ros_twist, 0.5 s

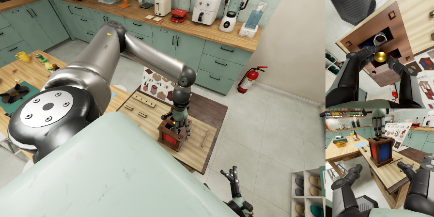R 303 -86 215, 31 94 -14, 95 -31 0, 85, tips 0 -52 145, 23 100 131, 0 50 147, -23 100 131. L 411 216 228, 0 -1 -100, 41 91 -1, 19, tips 0 21 144, 23 -10 146, 0 -16 146, -23 -89 140. Base. Head 42 55. Camera 107 48 855, 42 38 -83, 67 -74 0

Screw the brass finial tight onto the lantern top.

right_twist: {linear: {x: 0.000, y: 0.000, z: 0.000}, angular: {x: 0.00, y: 0.00, z: 0.00}}
right_gripper: {position: 0.085}
right_thumb: {thumb_x: 0.000, thumb_y: 0.000, thumb_z: 0.000}
right_index: {index_x: 0.000, index_y: 0.000, index_z: 0.000}
right_middle: {middle_x: 0.000, middle_y: 0.000, middle_z: 0.000}
right_ring: {ring_x: 0.000, ring_y: 0.000, ring_z: 0.000}
left_twist: {linear: {x: -0.004, y: -0.005, z: 0.001}, angular: {x: 0.00, y: 0.00, z: -1.05}}
left_gripper: {position: 0.004}
left_thumb: {thumb_x: 0.000, thumb_y: 0.000, thumb_z: 0.000}
left_index: {index_x: 0.000, index_y: 0.000, index_z: 0.000}
left_middle: {middle_x: 0.000, middle_y: 0.000, middle_z: 0.000}
left_ring: {ring_x: 0.000, ring_y: 0.002, ring_z: 0.002}
cmd_vel: {linear: {x: 0.000, y: 0.000}, angular: {z: 0.000}}
head: {pan: 0.00, tilt: 0.00}
